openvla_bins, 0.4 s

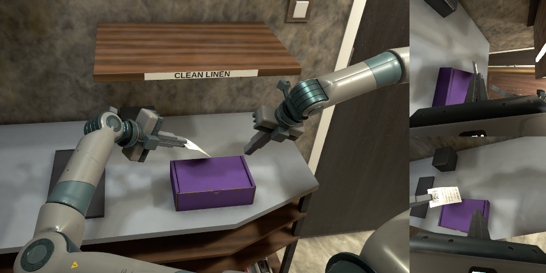R 126 36 1124, -46 49 74, 89 25 38, 0. L -66 15 1108, 64 12 76, 45 -86 -24, 0. Base. Camera 827, 6 -81 -59

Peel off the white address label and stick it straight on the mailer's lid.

128 128 128 128 128 128 0 157 138 116 125 176 162 0 128 128 128
